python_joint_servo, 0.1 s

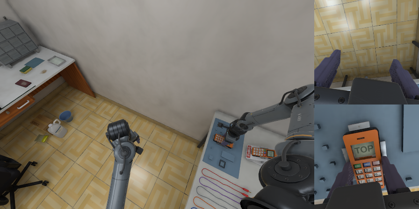R joints 29 85 -105 83 -13 2 -109, 132 -622 831, 1 0 -100, -34 94 0, 54. L joints 28 -13 -46 84 28 -115 20, 456 -81 1074, 0 0 -100, 0 -100 0, 94. Torso joints 608. Base. Camera 213 -49 1731, 43 -39 -82, -68 -74 0
right.servo_j([0.505, 1.476, -1.841, 1.452, -0.230, 0.036, -1.900])
right.gripper.move(0.054)
left.servo_j([0.481, -0.219, -0.795, 1.473, 0.481, -2.007, 0.358])
left.gripper.move(0.094)
torso.move(0.608)
base.move(0.000, 0.000, 0.000)

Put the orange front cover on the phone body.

right.servo_j([0.509, 1.485, -1.838, 1.462, -0.239, 0.034, -1.903])
right.gripper.move(0.049)
